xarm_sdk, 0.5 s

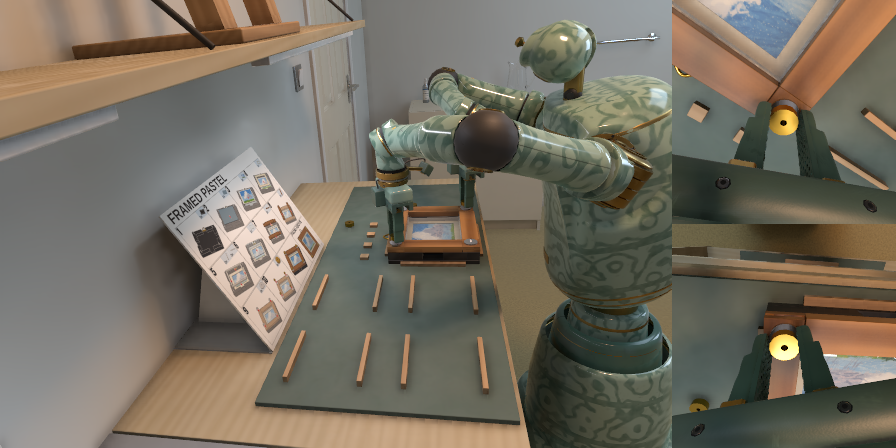R 355 -16 73, 0 1 -100, -30 95 1, 24. L 515 181 75, -1 -1 -100, -40 92 0, 24. Base. Camera 414 1149 531, 22 -89 -40, -98 -19 -10
right.set_servo_cartesian([354.8, -16.4, 73.3, 179.2, 0.1, -162.7])
right.set_gripper_position(184)
left.set_servo_cartesian([514.5, 181.5, 75.0, -179.9, -0.6, -156.5])
left.set_gripper_position(185)
base.move(0.0, 0.0, 0.0)

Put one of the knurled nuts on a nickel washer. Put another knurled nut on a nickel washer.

right.set_servo_cartesian([356.1, -15.4, 71.7, 178.8, -1.0, -228.8])
right.set_gripper_position(119)
left.set_servo_cartesian([514.3, 181.8, 73.3, -179.2, -0.9, -219.7])
left.set_gripper_position(119)
base.move(0.0, 0.2, 0.0)
